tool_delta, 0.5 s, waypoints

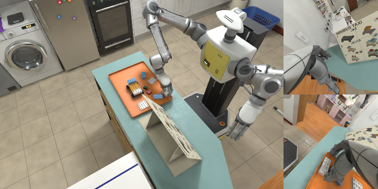R 125 1034 829, 0 100 0, 53 0 -85, 69, tips 12 8 134, 26 94 135, 7 94 135, -10 44 71. L 408 799 411, 0 100 0, 60 0 80, 104, tips 9 10 133, 25 -112 135, 6 -113 135, -11 -113 131. Base. Camera 1089, -4 79 61, 100 5 0

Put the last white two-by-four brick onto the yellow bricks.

R499500508500500500493t501505500i500496500m500496500r500500500 L500500500 B500500500
